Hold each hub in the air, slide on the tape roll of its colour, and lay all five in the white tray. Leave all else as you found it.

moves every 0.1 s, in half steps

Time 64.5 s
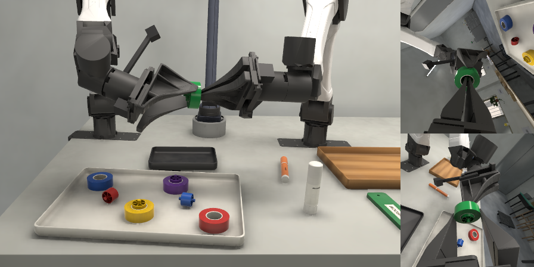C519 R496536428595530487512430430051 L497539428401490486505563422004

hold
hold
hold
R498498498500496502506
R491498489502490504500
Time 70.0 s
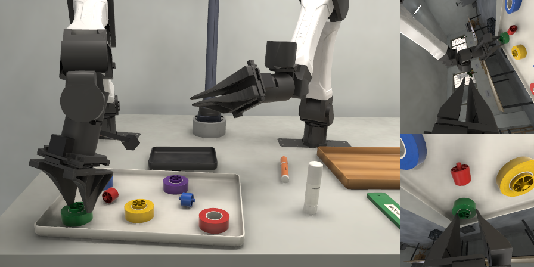C519 R450582389482591462589498454044 L495539423417490445525582448010

R500506500500500500500
hold
hold
hold
R502474498498500500500
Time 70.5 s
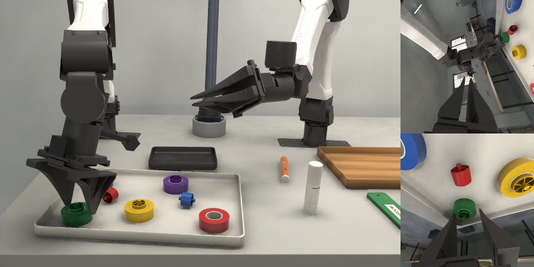C519 R450582389482591462589498454051 L495539423417490445525582448010

R506444501500500498500
R521432532512500485500
R539442568529498471488
R547484588541500466500
R543526582541502470500
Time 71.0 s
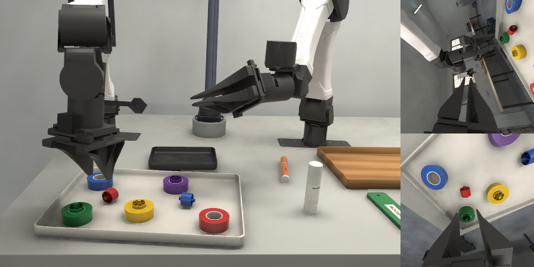C519 R457574402499598482588492453039 L495539423417490445525582448010

R527542551526502481500
R510538519
R500524504
hold
R496508500
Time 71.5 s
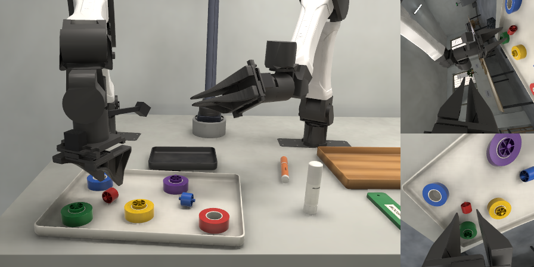C519 R460579406504599489587491452039 L495539423417490445525582448010

hold
hold
R500506500
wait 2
R498514498
R498524500500498500500
R498536502
R496544502502498500500
R498536500
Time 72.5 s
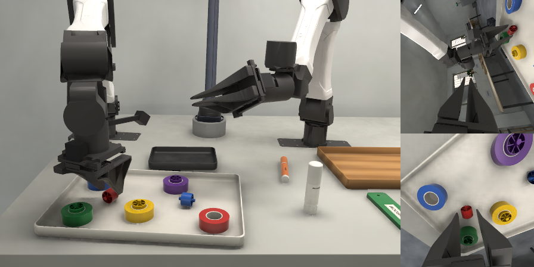C519 R459584406504599489588491453039 L495539423417490445525582448010

R498526498
hold
hold
R498508502
R498508502502500500480
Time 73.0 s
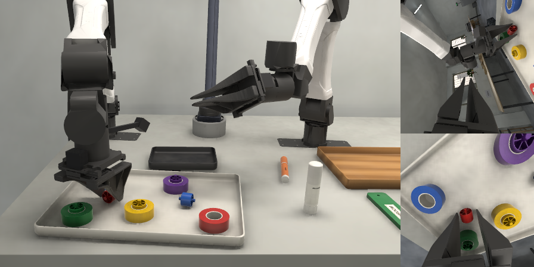C519 R460587406504599489588491454039 L495539423417490445525582448010

hold
hold
hold
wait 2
R500478498498500498490
R502448496496500498500
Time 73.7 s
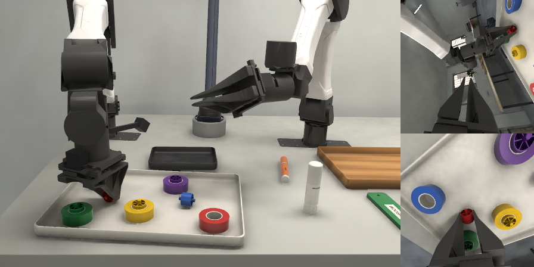C519 R459587406504599489588491453024 L495539423417490445525582448010

R512414495492504497500
R522388498487512493500
R543378506476522484500
R562382512469532475500
R572388517466536465500
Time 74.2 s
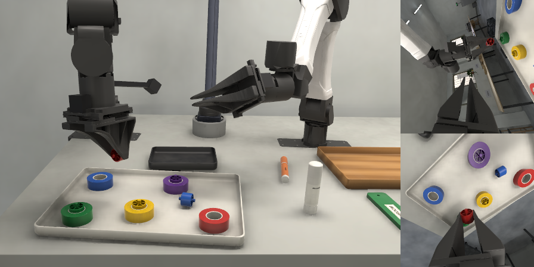C519 R467562407511596474579476444024 L495539423417490445525582448010

R578392514464538459500
R580398514467536455500
R580402518471532453500
R575424524480522462500
R570450531487514473500
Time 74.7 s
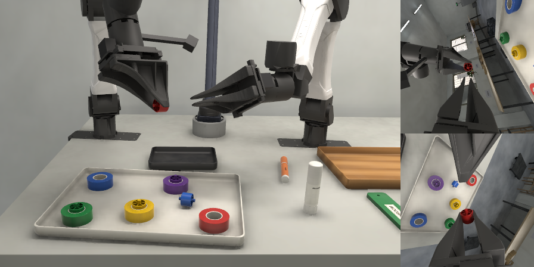C519 R486538411531579447546439436024 L495539423417490445525582448010

R553476529495506486500
R532492523497502494500
R515498512
hold
hold
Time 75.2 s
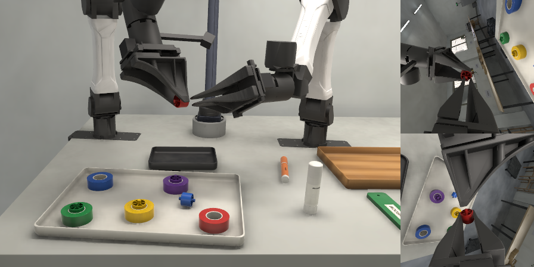C519 R494537416534576445541436435024 L495539423417490445525582448010

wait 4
L494498499500500500506
L489498493
L485496489
L483498488502498500500
L483500490
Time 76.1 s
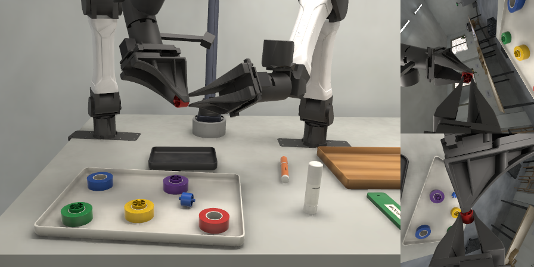C519 R494537416534576445541436435024 L493538421418489444525582448016

L489502493
hold
L496502496
L496502496502500500484
hold
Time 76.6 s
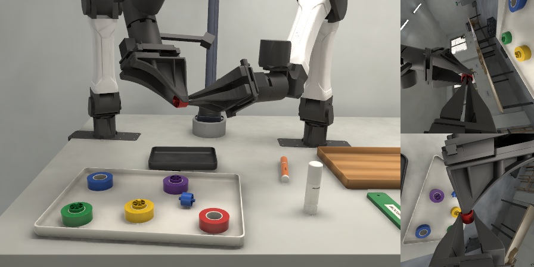C519 R493537415533576445541436435024 L492538421418490444525582448005

hold
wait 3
R504492502498498496520
hold
hold
hold
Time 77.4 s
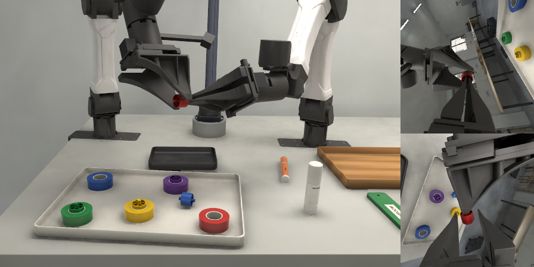C519 R494537415534576445540435435044 L492538421418490444525582448004

R493492495498500500523
R478494482
R476508462495488513500 L504500502500500500500
R484536437489468531500 L517500508498502500500
R513564428485446548500 L539502510494506497500
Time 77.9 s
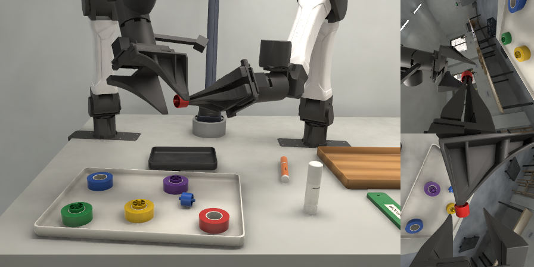C519 R490537410532576444547436440067 L492538421418490444525582448004

R545582433482430558500 L566502499485512493500
R562588437478424563500 L583498485479516490500
R569590445476422563500 L588498479475520489500
R566590453478426559500 L582496479475522489500
R556590462483436552500 L572496481475522489500
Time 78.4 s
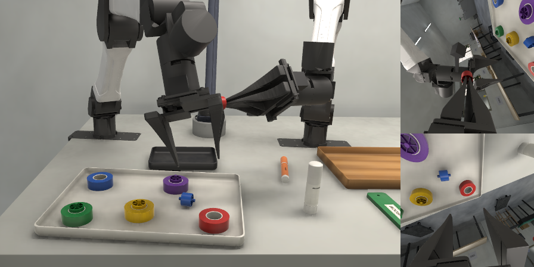C519 R505557391528578444595468503067 L512540418410490458523571433004

R540586476492454541500 L557498484479516490500
R521582494501472530500 L539500488485510493500
R505570508508486521500 L521500492492506497500
R493554515511494513500 L510498495
R490534517511498509500
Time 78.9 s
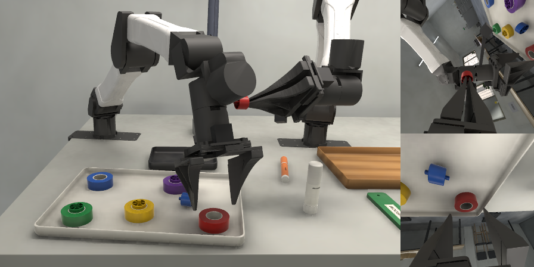C519 R512572386525579445596488526067 L520540416406491468520562424004

hold
hold
hold
R502490498
L502498498
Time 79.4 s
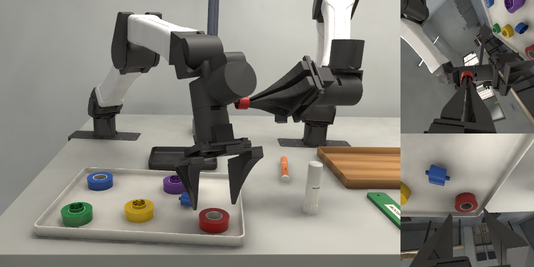C519 R511576388523582448596489526067 L520540416406491468520562424004

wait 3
R502508500500500502500
R502520498502500502500
R502532498502500502500
R504538502504500504500
R498536500
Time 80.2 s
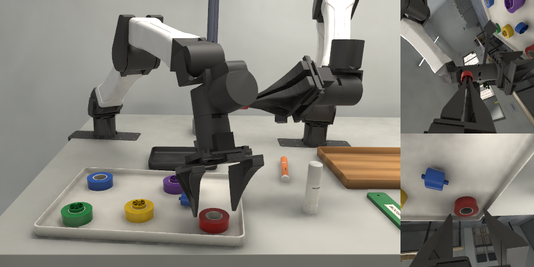C519 R511579388523583449596490526067 L520540416406491468520562424004

R498530500504500504500
R500518502502500502500
R500512500
hold
hold
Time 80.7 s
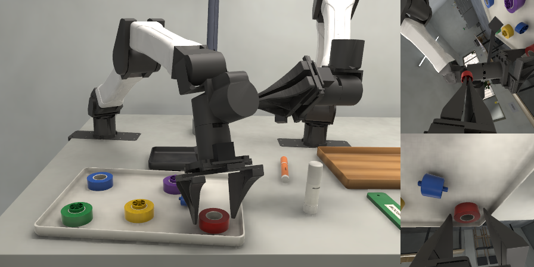C519 R511583388522584450596490526067 L520540416406491468520562424004

R498512500
R498514500502500502460
R502516504502500502460
R502510504502500502460
R498506500500500502490
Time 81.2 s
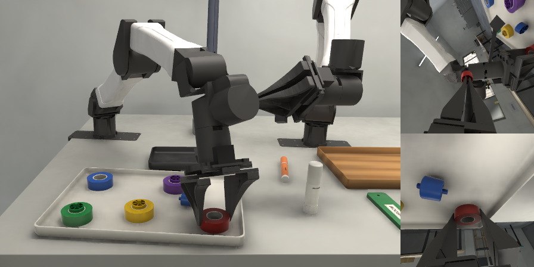C519 R511584388521584450596491526051 L520540416406491468520562424004

R498506500500500502490
R498508500502500502490
hold
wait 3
R502474498496500498500
R502440498493502495500
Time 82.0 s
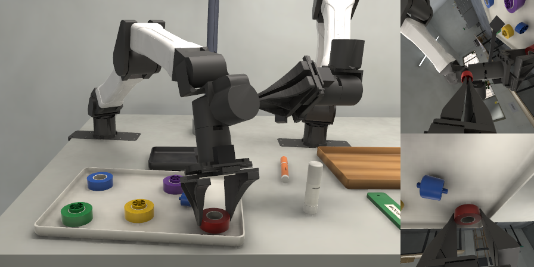C519 R511583388522584450596491526051 L520540416406491468520562424004

R491408509496506484500
R485388526503512472500 L500498498
R468382543515524452500 L490498503498502500500
R452392557527536435500 L479500506500504500500
R441408568539542426500 L457500516500510500500
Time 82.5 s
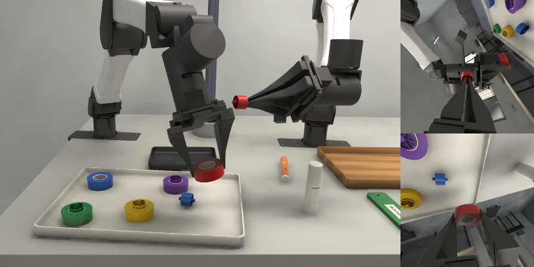C519 R505561396538581454592461508051 L518540417405491469519562424004

R438418577544544423500 L441498528500514500500
R440424581549542425500 L431496533500518500500
R440426585551538424500 L429496533500518500500
R440424585550536422500 L437498531500514500500
R446424582549534425500 L447498528500512500500
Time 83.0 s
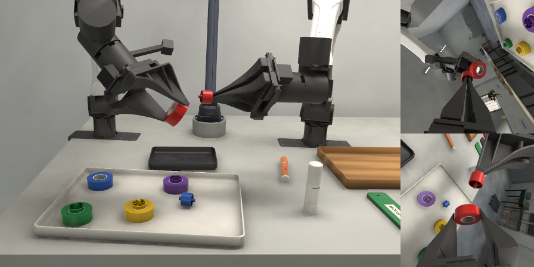C519 R490544413568565465551425459051 L504539424402490481509562422004

R475434573540524438500 L462500518500508500500
R506450560529514453500 L475500509500506500500
R522474538515508472500 L488502503
R524490518505504487500
R519498506
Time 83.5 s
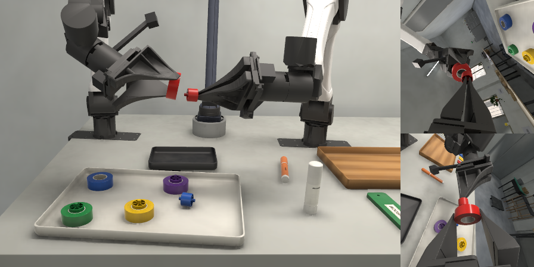C519 R488532427585542468511427432051 L498539427401490486504562422004

hold
hold
hold
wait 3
R506498501498504500500
R510500499498506498500
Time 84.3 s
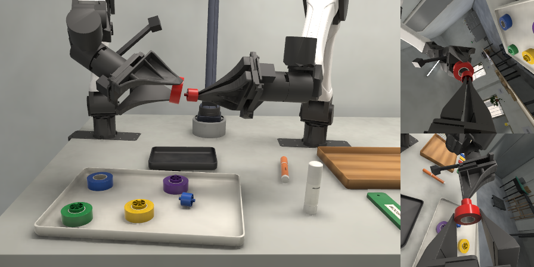C519 R489533427584542467510427432051 L498539427401490486505562422004

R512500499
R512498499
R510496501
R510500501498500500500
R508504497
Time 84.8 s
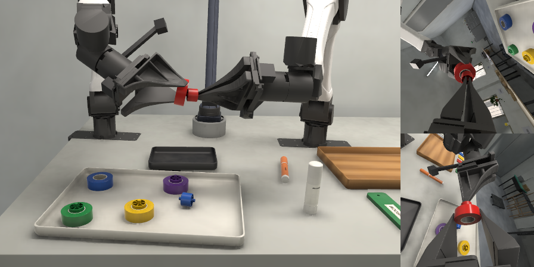C519 R492533427584542465508427432051 L498539427401490486505562422004

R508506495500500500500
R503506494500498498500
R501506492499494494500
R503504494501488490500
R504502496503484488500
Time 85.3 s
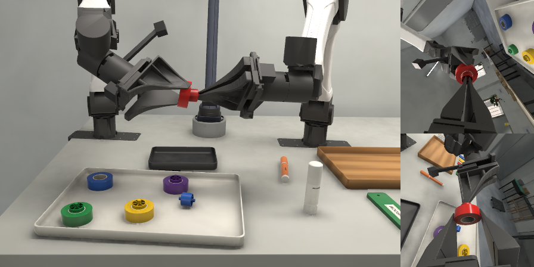C519 R492534426587539469508427433051 L498539427401490486505562422004

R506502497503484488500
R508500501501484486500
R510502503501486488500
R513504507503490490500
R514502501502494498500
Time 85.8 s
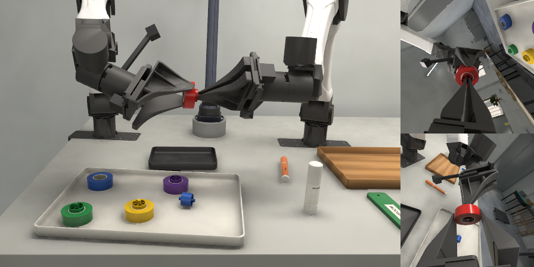C519 R495535427594530481510428432051 L498539427401490486505562422004

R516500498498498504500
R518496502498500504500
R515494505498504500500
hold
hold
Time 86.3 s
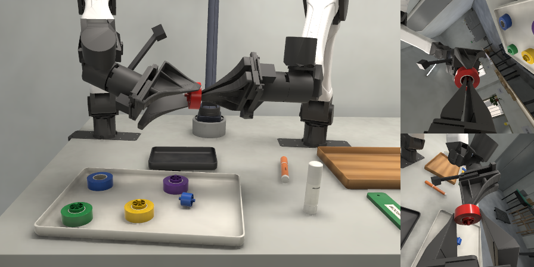C519 R497535428593531480510428432051 L498539427401490486505562422004

hold
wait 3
R502496504498500500511
hold
hold
hold
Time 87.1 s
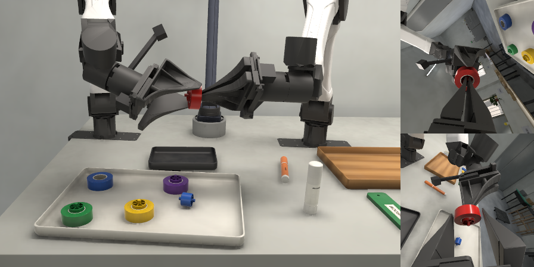C519 R498535428593531480510427432062 L498539427401490486505562422004

R498498498500498500506
R491498493502492502500
R489498487504486504500
R482500482506482503500
R482502484508480503500
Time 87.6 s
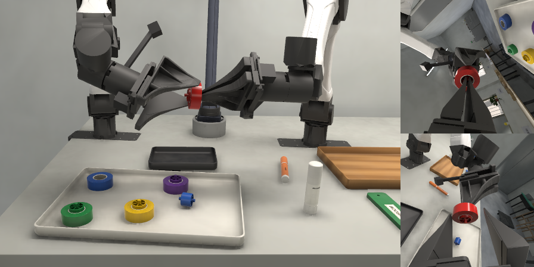C519 R496535426593533486515429432068 L498539427401490486505562422004

R485500488508484499500
R491498493
hold
R498498496502498500500
R498500496502498500481
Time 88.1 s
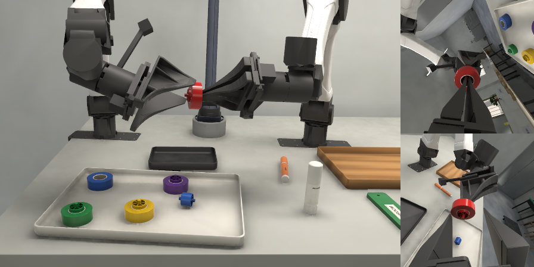C519 R493535424594534497522431431068 L498539427401490486505562422004

hold
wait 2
R500500500
R504500502500500500500
R506500503500502500486
R506500503
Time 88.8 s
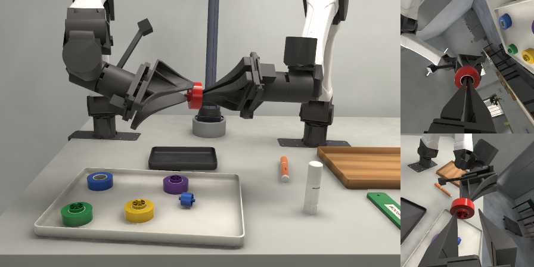C519 R494535424594534497522432430038 L498539427402490485505562422004

hold
R506494503 L494500505
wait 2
L494500505500504500510
L494500505500502500506
hold
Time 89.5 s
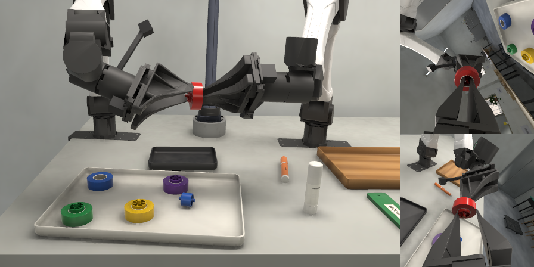C519 R494536424594534496522432430037 L498539427402490485505563422010

hold
R496494500 L502500504
R477494492498500500500 L515500505500498500500
R456504482491504513500 L516500502506490501500
R437520470475512535500 L510500497515476505500
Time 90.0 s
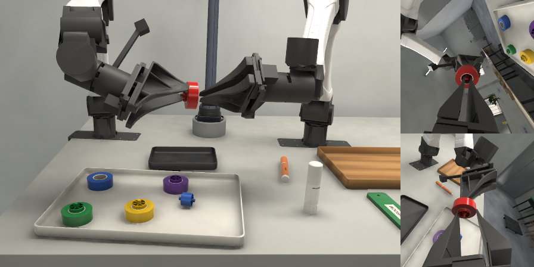C519 R490536423593538495524431431037 L499539427402491483507564423010

R434538465466514556500 L497498488521466508500
R444550466463510568500 L488498483525460511500
R453556469463506574500 L482498486523462512500
R450558465466502578500 L481498490519466510500
R450556465470496579500 L487496491515474509500
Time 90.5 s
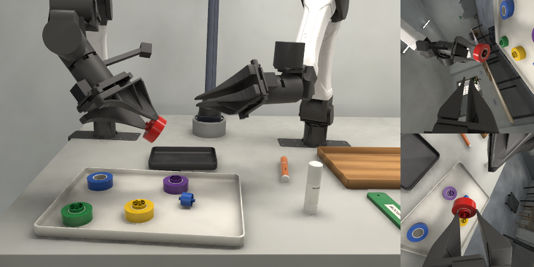C519 R476551415557577472559438448037 L496539424413490453522578442010

R452552465474492581500 L491496495511482507500
R454558466478488583500 L496498498506490503500
R454568466485486584500
R459582474491486573500
R470592485495490553500 L500502502
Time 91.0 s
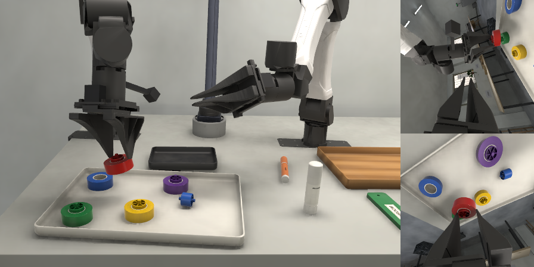C519 R465565407504592460590479462037 L495539423417490445525581447010

R481582494499494530500
R492560499499496514500
R500538498
R502526500
R502520500
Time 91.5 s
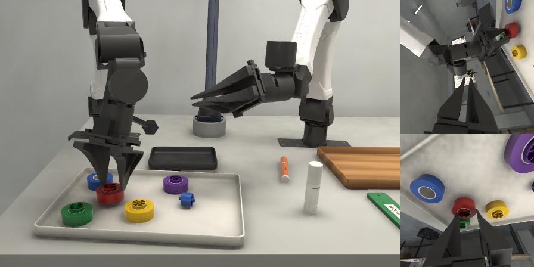C519 R462580405488590458594496466037 L495539423417490445525581447010

R502514502
R502510500
hold
R500506500500500502513
hold
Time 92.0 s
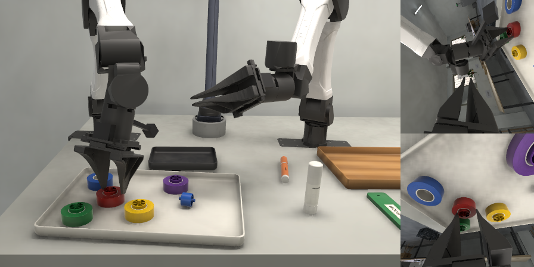C519 R462581405488590458594497466042 L495539423417490445525581447010

hold
hold
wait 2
R502478498500498500500 L516500496500496500505
R508454497498492500500 L535500490500492500500
R536444498504464504500 L562500480500486502500
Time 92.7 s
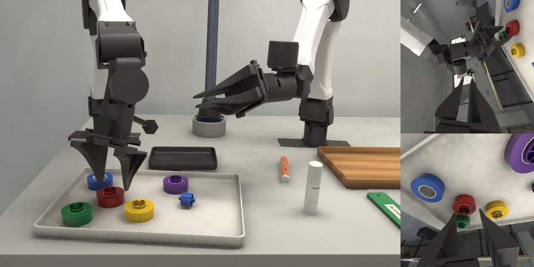C519 R462579405488590459594497467050 L497539422418490444526581448015

R556450500513434509488 L585500465500478502500
R574464498515410512500 L600500460500472500500
R582482500516398514500 L602500459498472500500
R583498502513394513500 L593500464498476500500
R585502503511392511500 L577500470500480500500
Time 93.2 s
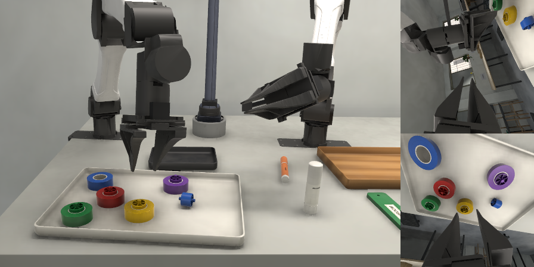C519 R478570405506593465595506531038 L519539413431489428535581454015

R583506506507392509500 L556498480498484502500
R579510506505398508500 L537498488498490502500
R565524507505416506500 L520500496
R549536507507438505500 L508498497500498500500
R527542507507466505500
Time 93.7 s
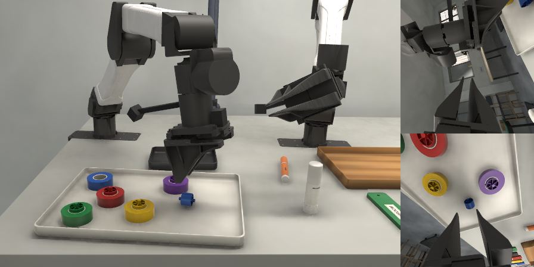C519 R498574405524595482538508592038 L529540409438489422539581457015

R511536505506486503500
R502520502
L502498502
hold
hold
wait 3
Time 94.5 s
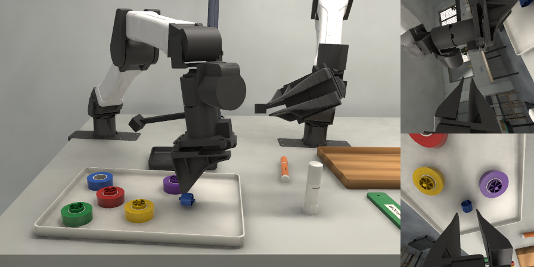C519 R498578405523596486532506594038 L529539409438489422539581457015

R504514500502498500500
R504526500
R506536499504498502500
R504542502
R502538500504500502500
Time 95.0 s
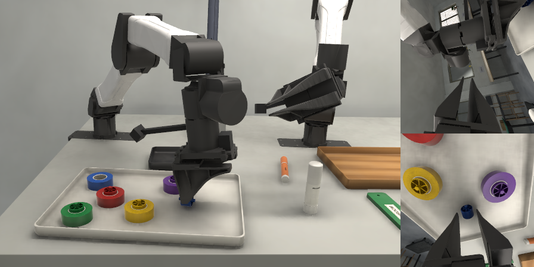C519 R499584405522597487532505595038 L529539409438489422539581457015

R502528500
hold
R502510500502500500500
hold
hold
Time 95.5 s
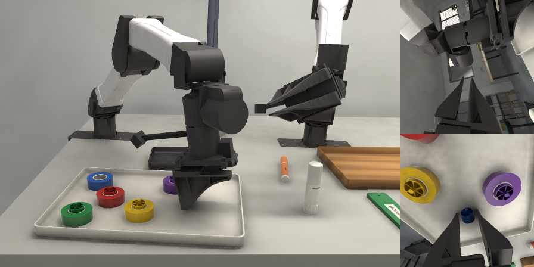C519 R499587405522597488532504595038 L529539409438489422539581457015

R502504502502500500480
hold
hold
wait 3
R502480502498500498490
R502450500493502495500
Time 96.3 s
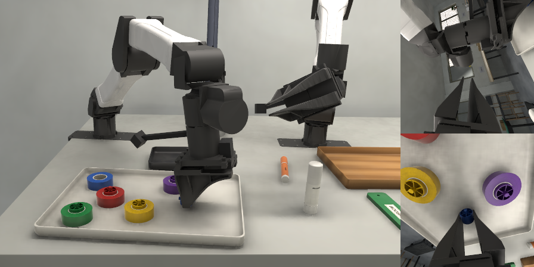C519 R499586405522597488532505595024 L529539409438489422539581457015

R496412498489522487500
R494386501486544479500 L498500502
R486386503489572471500 L488500503500502500500
R482404504495592466500 L475500507502506500500
R479426506502602464500 L451500517502514500500
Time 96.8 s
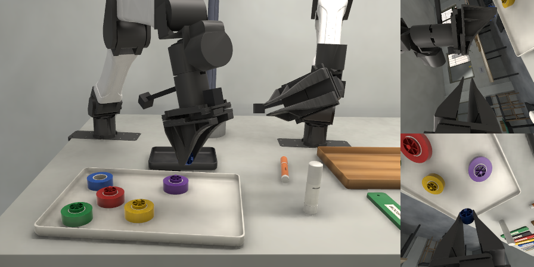C519 R496563406528591470571502571024 L527539410437489423539581457015

R479438506504602459500 L434498523500518500500
R479442506506600457500 L424500528500520500500
R478438504505600453500 L419498530500522500500
R480436502505600449500 L417496531500522500500
R479438506504598445500 L417498531500520498500
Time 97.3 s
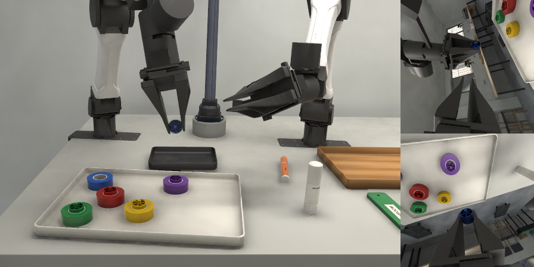C519 R491549408525584451594467491024 L509539417424489435530582451015

R481440508502594443500 L426500528500518498500
R485442512502590441500 L440502522500514498500
R502452520503574447500 L457504514500510500500
R517464528504556457500 L471504511502506500500
R525482528502532476500
